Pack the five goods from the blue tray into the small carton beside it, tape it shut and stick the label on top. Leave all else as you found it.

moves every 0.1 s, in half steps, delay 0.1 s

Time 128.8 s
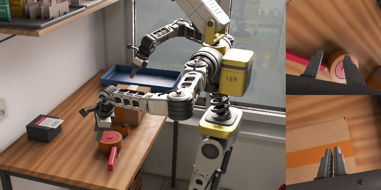C525 R483678681459591510525500597005e551624731 L452689555470593521484473595042e529631504

L463484539452556548500e475498508
L462488542449556547500e470500512
L462492545449556547500
L463494546448556546496
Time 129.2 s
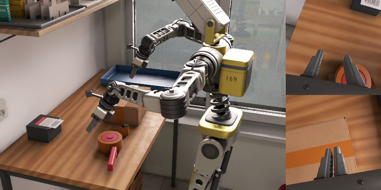C525 R483678681459591510525500597005e551624731 L444686563443582508529511595042e524630506

L464498548447556544500
L462502549446556542497
L463504551446556542500
L464504552446556542500
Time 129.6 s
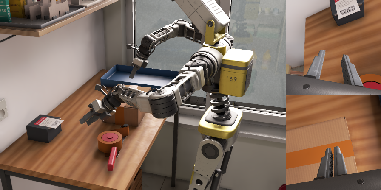C525 R483678681459591510525500597005e551624731 L436686574423563507553557563035e516632510

L467506553446556542500e464510522
L466508551446552542496e465508524
L465508550453546538500
L463516543460538531500
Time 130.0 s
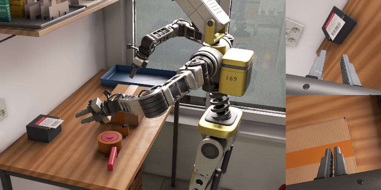C525 R483678681459591510525500597005e551624731 L429688585412543520546588513031e508634515

L447532539473526521500
L432548534485516514500
L435548528493506507500
L451538516
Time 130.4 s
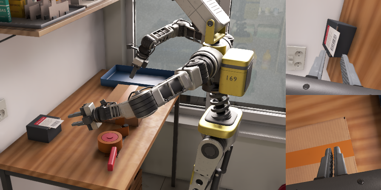C525 R483678681459591510525500597005e551624731 L417696593411534529533594489031e499639523

L474518507
L491504501502500499500
hold
hold
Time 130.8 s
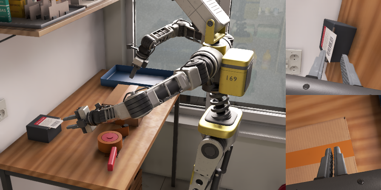C525 R483678681459591510525500597005e551624731 L412699595411534529533594489031e495642528

L489502505
L476504507
L471504510
L470504509
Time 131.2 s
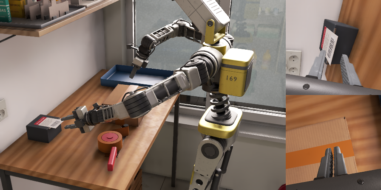C525 R483678681459591510525500597005e551624731 L408700596411534529533594490031e494643530

L471504510
L474504507
L484502505
L494500501
